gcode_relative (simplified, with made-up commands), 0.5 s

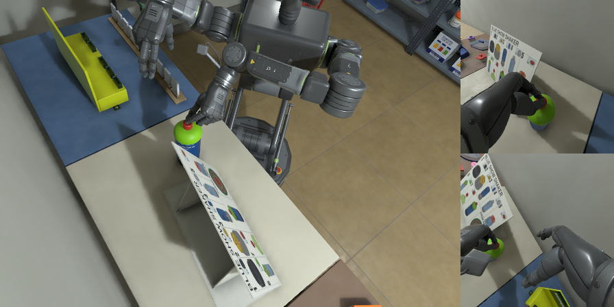R 416 -297 1157, 1 0 -100, 99 -14 1, 96, tips 15 -13 123, 24 106 124, 7 107 126, -10 40 66, -21 39 59. L 454 -200 991, 18 -56 -81, -95 -31 0, 0, tips 21 -42 124, 21 -51 126, 7 -45 63, -10 -41 57, -22 -41 51. Base. Camera 1007 -27 1723, -54 -4 -84, -24 96 11

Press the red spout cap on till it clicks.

T1 G91 G1 X2.6 Y-0.5 Z-1.1
T2 G91 G1 X2.4 Y-1.1 Z32.9
T2 M100 (thumb) -1.2 25.3 4.8
T2 M100 (index) -1.8 -23.7 6.0
T2 M100 (middle) 0.0 1.0 6.6
T2 M100 (ring) 0.4 0.8 3.4
T2 M100 (little) -0.1 0.3 2.3
